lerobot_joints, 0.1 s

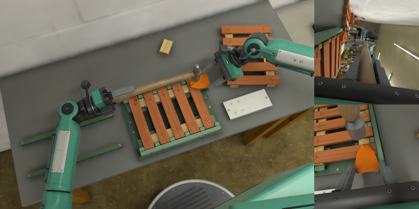R joints 41 62 -61 105 -80 53 -59, 527 -245 65, 9 66 -75, 99 -13 1, 55. L joints 32 27 -42 80 135 -67 -2, 574 34 143, -13 -99 9, 2 9 100, 32. Torso joints 720. Base. Camera 198 132 1060, 30 -16 -94, -45 -89 0
{"right_j1.pos": 41.0, "right_j2.pos": 61.9, "right_j3.pos": -60.9, "right_j4.pos": 104.6, "right_j5.pos": -79.9, "right_j6.pos": 53.0, "right_j7.pos": -58.6, "right_grip.pos": 50, "left_j1.pos": 31.6, "left_j2.pos": 26.8, "left_j3.pos": -41.6, "left_j4.pos": 80.3, "left_j5.pos": 135.3, "left_j6.pos": -66.9, "left_j7.pos": -1.9, "left_grip.pos": 29, "t1.pos": 719.9, "forward.pos": 0.0, "left.pos": 0.0, "turn_left.pos": 0.0}

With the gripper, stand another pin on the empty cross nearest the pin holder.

{"right_j1.pos": 40.9, "right_j2.pos": 61.9, "right_j3.pos": -60.9, "right_j4.pos": 104.5, "right_j5.pos": -79.9, "right_j6.pos": 52.9, "right_j7.pos": -58.6, "right_grip.pos": 41, "left_j1.pos": 31.2, "left_j2.pos": 26.6, "left_j3.pos": -41.2, "left_j4.pos": 79.6, "left_j5.pos": 135.9, "left_j6.pos": -67.5, "left_j7.pos": -2.3, "left_grip.pos": 0, "t1.pos": 720.0, "forward.pos": 0.0, "left.pos": 0.0, "turn_left.pos": 0.0}
